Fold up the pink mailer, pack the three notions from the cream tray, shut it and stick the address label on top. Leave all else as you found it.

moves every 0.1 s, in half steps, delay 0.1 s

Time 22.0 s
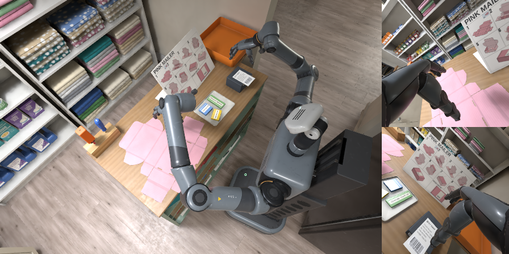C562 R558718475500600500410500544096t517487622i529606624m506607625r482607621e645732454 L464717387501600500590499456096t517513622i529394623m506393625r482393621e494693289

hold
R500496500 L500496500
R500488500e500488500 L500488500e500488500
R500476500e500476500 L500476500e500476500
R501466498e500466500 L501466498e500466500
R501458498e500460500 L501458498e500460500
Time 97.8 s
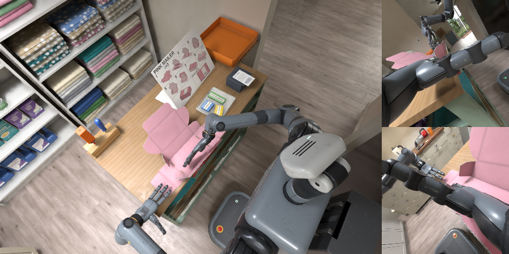C562 R502754339525545414408539493096t624502532i533642597m506653602r478643598e603724387 L443782296520593530445536425096t624499532i534355594m506347601r478356597e490733218

L476522544
L488530526498502504500
L497534512
L499530502
L501518494
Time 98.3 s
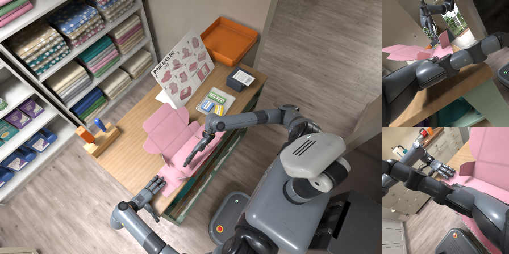C562 R502754339525544414408539493096t624502532i533642597m506653602r478644597e603724387 L437788307520595526442532425096t624499532i534355594m506346599r478355596e482732231

L504512486498498499500i500500499m500503505r500499499
L506510472497496501500i500498498r500499498
L507508459i500499498r500498497
L507506450497496501500i500503503m500508509r500497495
L507506446496496500500i499505506m500506507
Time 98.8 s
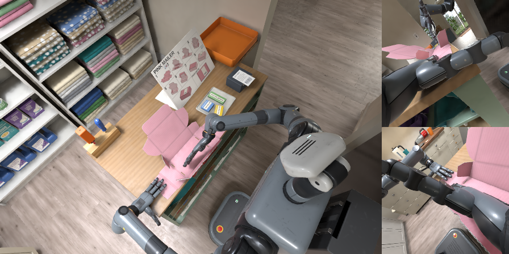C562 R502755339525544414408539493096t624502532i533642597m506653602r478644597e603724387 L438789302519594528444534424096t624499532i534353591m506343597r478353594e484733228

L508508449496496500500i499505506m500505506
L509508451497496503500i499505506m500507508r500498497
L506508457i499504506m500509510r500499499
L505508465496498500500i500503505m500510511
L503510475i499504505m500510511r500500501
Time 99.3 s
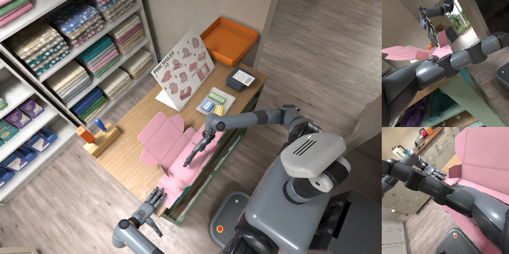C562 R502754339525544414408539493096t624502532i533642597m506653602r478644597e603724387 L439789290518594529447534422096t624499532i534355594m506344598r478352593e489733218

L503506484i499507508m500510511r500501502
L505490489495500502500i499504505r500502503
L509474489493498497500i499505506m500510511r500503503
L518472484489494486500i500502502m500509509r500501500
L529476480487490476500i500499498m500503503r500501500
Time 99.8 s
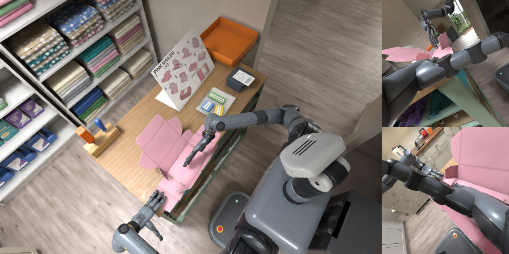C562 R502755339525544414408539493096t624502532i533642597m506653602r478644597e603724387 L441786286521594527450534420096t624499532i533360600m506353608r478355596e491732214

L535482476487488470500m500496495r500501501
L537482477487488470500i500498497m500493492r500501502
L536482479487488470500m500494493
L536482479488488468500i500499499m500496496
L535482481488488468500
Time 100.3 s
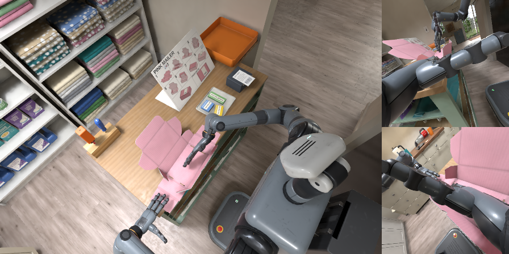C562 R502754339525544414408539493096t624502532i533642597m506653602r478644597e603724387 L451780280543589518469533411096t624499532i533358597m506349602r478356597e495731208

L537482482485488469500
L541484486485488469500
L544488491485488469500
L543488493485488471500
L542488495485490471500
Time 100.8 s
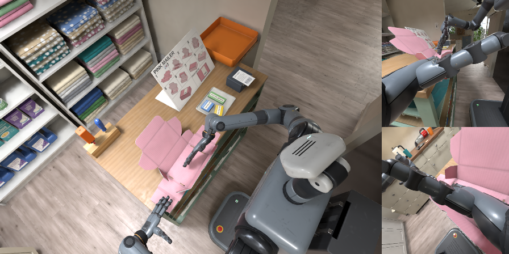C562 R502754339525544414408539493096t624502532i533642597m506653602r478644597e603724387 L461776276562577513486527405096t624499532i533357596m506347601r478356597e499731204

L542488495485490471500
L542486495483488470500
L539484496485488471500
L537486497486490472500
L522492499490494482500
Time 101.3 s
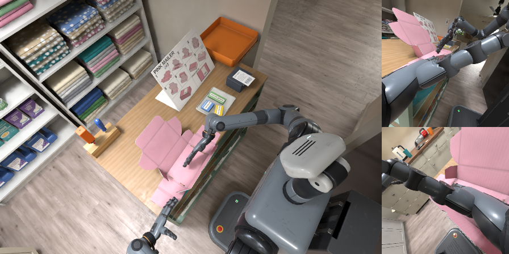C562 R502754339525544414408539493096t624502532i533642597m506653602r478644597e603724387 L473771274581558509503512401096t624499532i533357596m506347601r478356597e506729198

L509496500
hold
hold
hold
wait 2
L502500501
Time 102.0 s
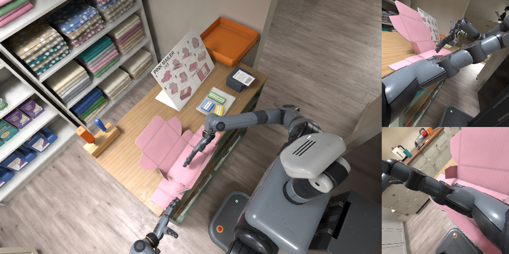C562 R502754339525544414408539493096t624502532i533642597m506653602r478644597e603724387 L476770274584554509505508400096t624499532i533357596m506347601r478356597e506729198

hold
hold
hold
R491508511500494500500
R482516520500488500500
R484522517500488500500
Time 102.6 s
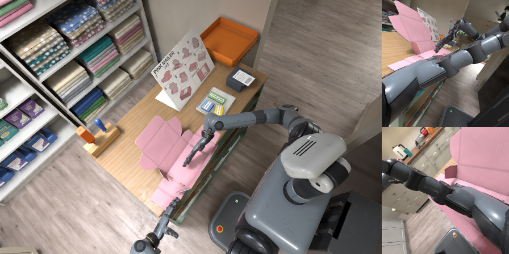C562 R501756340528544415408539491096t624502532i533642597m506653602r478644597e602724387 L476770274584554509505508400096t624499532i533357596m506347601r478356597e506729198

R491528509 L503500503501498498500
R498532504502498501500 L520498518501492498500
R502534501r500501499 L535498533500486500500
R503534499r500504495 L530496546500488500500
L514494552500494500500
